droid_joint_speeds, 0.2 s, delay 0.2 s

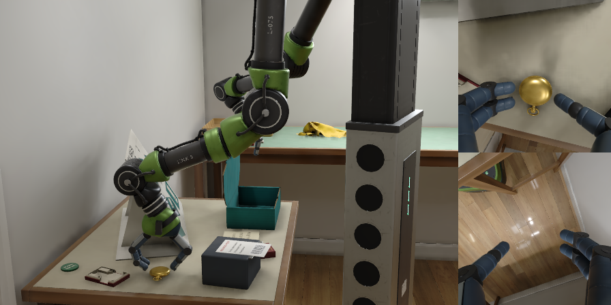R joints 22 28 50 -16 -115 -24, 507 -425 130, 0 0 -100, 100 0 0, 74, tips 0 -46 145, 12 45 147, -12 45 147. L joints 27 -5 74 1 -105 2, 320 338 16, 8 4 -100, -88 -47 -9, 50, tips 0 34 131, 12 -33 133, -12 -33 133. Torso joints 833. Base. Camera -462 1310 583, 50 -84 -23, -86 -51 -2

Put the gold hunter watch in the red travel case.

[0.00, 0.00, 0.00, 0.00, 0.00, 0.00, 0.41, 0.000, 0.000, 0.000, 0.000, 0.000, 0.000, 0.000, 0.000, 0.000, 0.00, 0.01, -0.02, 0.00, 0.01, 0.00, 0.60, 0.000, 0.000, 0.000, 0.000, 0.000, 0.000, 0.000, 0.000, 0.000, 0.000, 0.000, 0.000, 0.00]
